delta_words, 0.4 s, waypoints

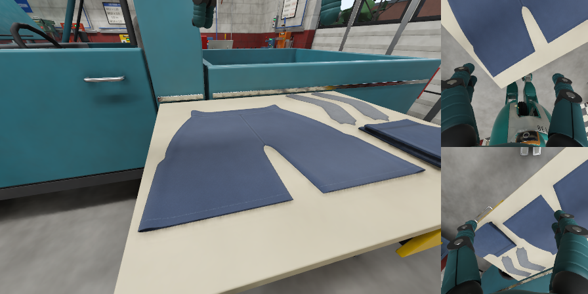R 340 -53 154, 0 100 0, -92 0 39, 126, tips 0 -75 146, 12 74 147, -12 74 147. L 45 -28 243, 0 100 0, 92 0 -39, 126, tips 0 75 145, 12 -74 147, -12 -74 147. Base. Head 23 34. Camera 1061, 0 56 83, 100 0 0

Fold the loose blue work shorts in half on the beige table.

R right 0 L right 0 B499532481
